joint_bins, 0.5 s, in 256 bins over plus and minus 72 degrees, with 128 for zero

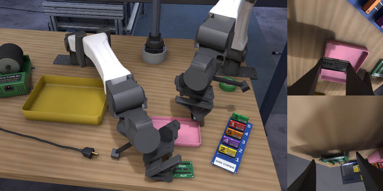R joints 31 70 25 57 51 -51, 529 80 14, -2 72 -70, -100 -4 -1, 75. L joints 24 15 98 62 77 -62, 373 160 73, 0 -25 -97, 100 5 -1, 47. Camera 952 61 644, -74 -8 -67, -11 99 0

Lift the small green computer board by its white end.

127 136 112 137 125 124 255 128 128 128 128 128 128 125
